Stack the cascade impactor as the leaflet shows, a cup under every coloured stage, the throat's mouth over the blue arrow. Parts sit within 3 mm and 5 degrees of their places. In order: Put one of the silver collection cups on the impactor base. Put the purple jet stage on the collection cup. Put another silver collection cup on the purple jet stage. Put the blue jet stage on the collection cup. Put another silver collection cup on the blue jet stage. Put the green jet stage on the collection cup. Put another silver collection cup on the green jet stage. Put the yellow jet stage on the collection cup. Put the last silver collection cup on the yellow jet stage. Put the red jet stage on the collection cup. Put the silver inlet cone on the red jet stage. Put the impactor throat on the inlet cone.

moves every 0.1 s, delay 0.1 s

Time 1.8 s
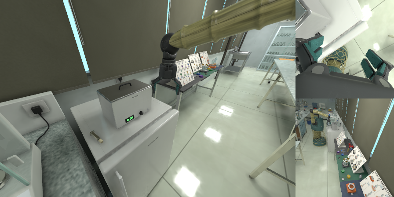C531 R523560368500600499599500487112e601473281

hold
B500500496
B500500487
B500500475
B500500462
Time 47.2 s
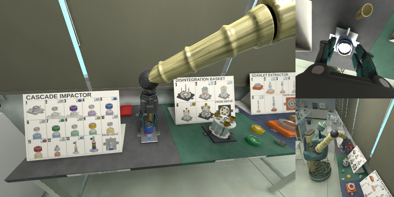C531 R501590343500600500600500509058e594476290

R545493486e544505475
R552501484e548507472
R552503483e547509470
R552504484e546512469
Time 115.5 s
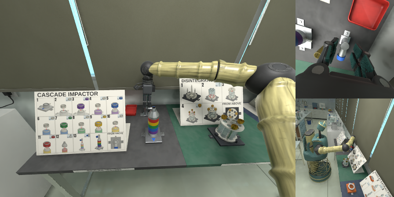C531 R497591388496600500495500600046e605528331

hold
R499501500
R499510500
R500519501
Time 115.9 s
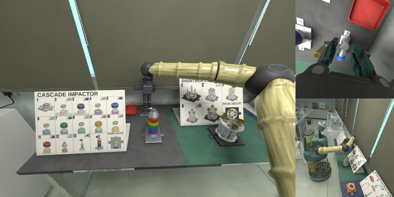C531 R497591388496600500495500600046e605529331

R500524501
R499523500e502514505
R499516500e502511504
R499509500
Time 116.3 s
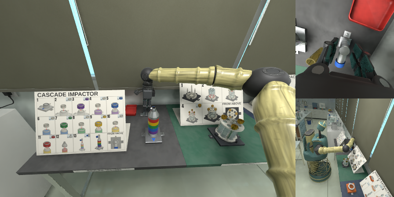C531 R497600388496600500495500600046e605533333

R499504499
hold
hold
R500499500500500501472
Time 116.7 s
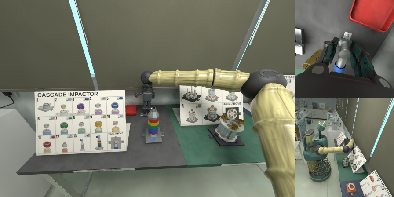C531 R496603388496600500495500600046e605535333

hold
R500500500
hold
hold
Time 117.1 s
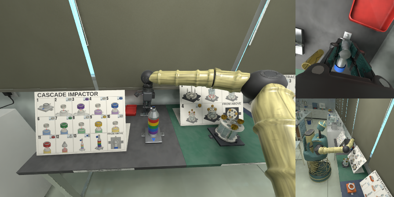C531 R496603388495600500495500600026e606535333

hold
R500488500500501500500
R500475500500503500490
R500468499500509499500e497483494
R500469497500515499500e497483493
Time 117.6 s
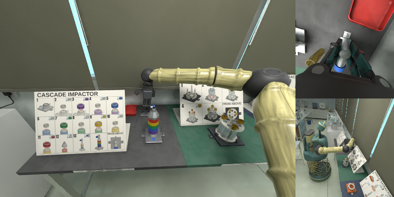C531 R496598388495600500497500600026e606532332

R501470495499517499500e498481491
R501470493499518500500e499479490
R501471490499518500500e500479489
R502473488499518499500e501479488
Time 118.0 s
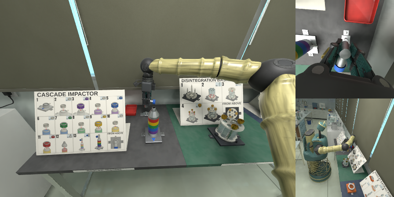C531 R497585386496600500521501598026e605524328

R503474486500518499500e503480487
R503475484500518500500
R504476482499518500500
R505477480499518500500
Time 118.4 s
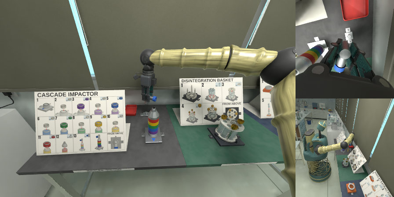C531 R498574380497600501547500588026e606515323

R504479478499518500500e505481483
R504480478499518499500e505482483
R504481477499518499500e505482483
R504481477499519500500e506482481
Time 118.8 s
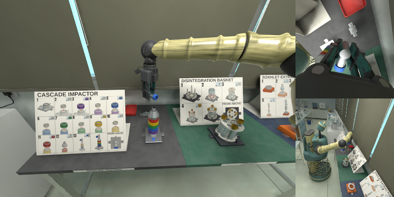C531 R500565371498600501569501573026e609506315

R505482476499518500500e506482480
R505483476499518499500e505482480
R505483476499518499500e505482480
R505483476499518500500e505482479
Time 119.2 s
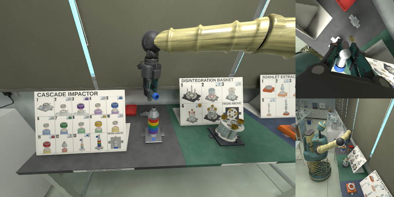C531 R502557361498600501586501551026e611498306

R505483475499518500500e505483478
R505485475500518499500e505484477
R505490473499518499500e505485478
R505497474499517500500e505487480
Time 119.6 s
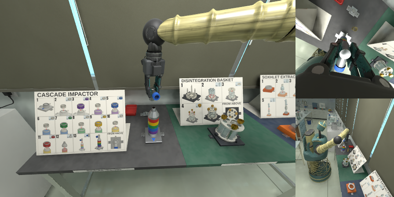C531 R505550350499600501597500525026e614491297

R503509483499513500500e504493488
R501518493499508500500e502500498
R500514499
R500505500500501500500
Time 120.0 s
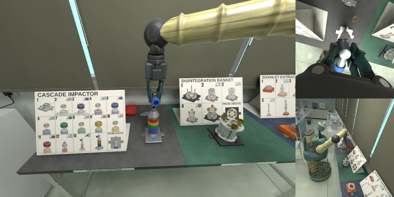C531 R506554343500600500600500506026e615487292

R500499499
hold
hold
R500502500
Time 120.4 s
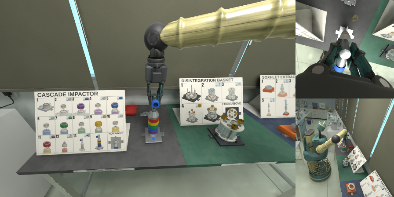C531 R506555343500600500600500505026e615488291

R500505500
R500506501
R499506501
R499507500
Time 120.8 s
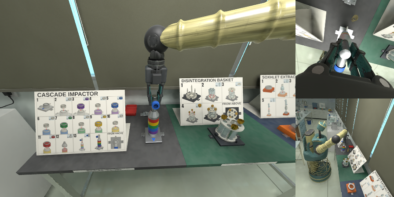C531 R507557343500600500600500505026e615488292

R500508500
R500507499
R500505499
R500504499
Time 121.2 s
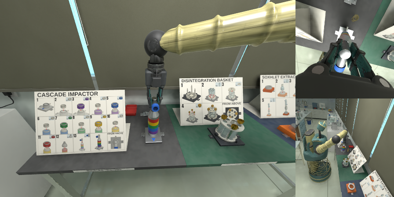C531 R506560343500600500600500505026e615488292

R500503499
R500502499
Re501503503
hold
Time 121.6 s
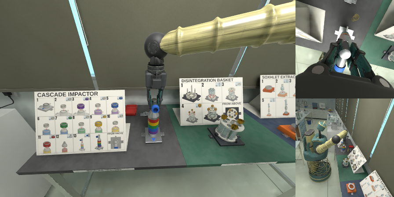C531 R507561343500600501600500505026e615488292

hold
hold
R499502500500500500532
hold
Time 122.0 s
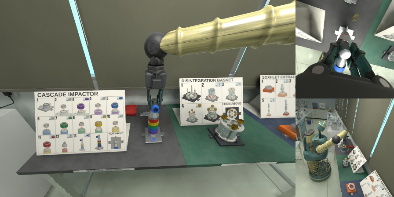C531 R507561343500600501600500505026e616489293

hold
hold
R500497500
R500487500
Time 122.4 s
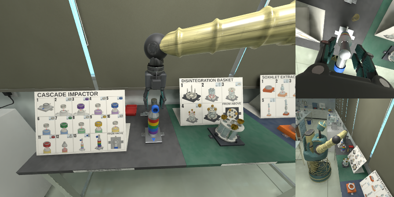C531 R506562342500600501600500505058e616489293

R500475500
R500464500e498493492
R499459500e497493492
R500463500e496492492
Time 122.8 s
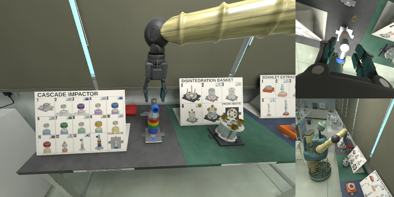C531 R507550343500600501600500505058e615487290

R500471500e496493494
R499484500
R499495500
hold
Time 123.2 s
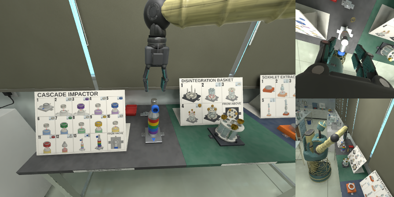C531 R506539343500600501600500505058e614484288

hold
hold
hold
hold
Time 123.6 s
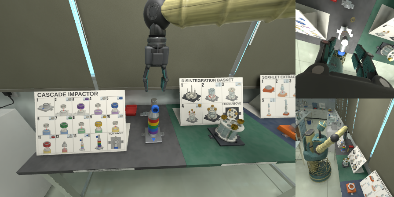C531 R506539343500600501600500505058e614484288

hold
hold
hold
hold
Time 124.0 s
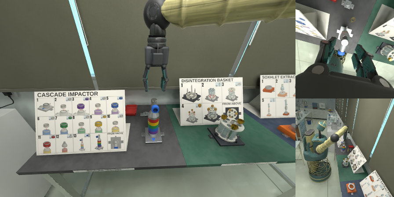C531 R506539343500600501600500505058e614484288

done
